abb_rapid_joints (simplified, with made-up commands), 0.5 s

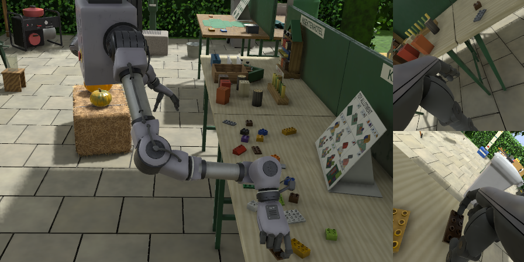R joints -2 46 80 8 -83 96, 360 -684 47, 0 -1 -100, -13 -99 1, 29, tips 15 16 110, 24 77 110, 5 43 65, -12 41 58, -27 39 53. L joints -39 59 111 24 -30 37, 344 483 25, 0 0 -100, -100 0 0, 96, tips 15 12 123, 26 -105 124, 5 -106 125, -16 -106 122, -40 -102 103. Torso joints 490. Base. Camera -171 -1513 819, 30 87 -40, 95 -31 4
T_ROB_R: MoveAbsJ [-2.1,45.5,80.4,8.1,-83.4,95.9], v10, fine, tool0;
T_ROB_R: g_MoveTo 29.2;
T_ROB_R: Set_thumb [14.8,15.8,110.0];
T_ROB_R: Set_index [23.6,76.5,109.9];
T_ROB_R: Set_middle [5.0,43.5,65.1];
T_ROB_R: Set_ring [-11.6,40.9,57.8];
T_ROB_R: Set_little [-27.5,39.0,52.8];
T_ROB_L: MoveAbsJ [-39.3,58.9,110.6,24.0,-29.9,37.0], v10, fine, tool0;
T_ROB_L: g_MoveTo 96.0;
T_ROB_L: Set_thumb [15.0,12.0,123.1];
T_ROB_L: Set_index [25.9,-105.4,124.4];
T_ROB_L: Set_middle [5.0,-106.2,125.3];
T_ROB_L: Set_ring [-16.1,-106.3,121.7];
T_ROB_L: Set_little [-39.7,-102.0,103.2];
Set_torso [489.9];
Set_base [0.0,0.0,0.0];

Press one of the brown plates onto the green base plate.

T_ROB_R: MoveAbsJ [-8.8,49.1,86.6,14.9,-94.8,114.1], v150, fine, tool0;
T_ROB_R: g_MoveTo 14.5;
T_ROB_R: Set_thumb [16.8,24.8,108.0];
T_ROB_R: Set_index [22.6,68.7,107.2];
T_ROB_R: Set_middle [5.0,44.4,62.6];
T_ROB_R: Set_ring [-11.5,41.3,57.1];
T_ROB_R: Set_little [-27.4,39.6,51.4];
T_ROB_L: MoveAbsJ [-39.2,58.8,110.6,24.0,-30.0,37.0], v10, fine, tool0;
Set_base [0.0,0.1,0.0];
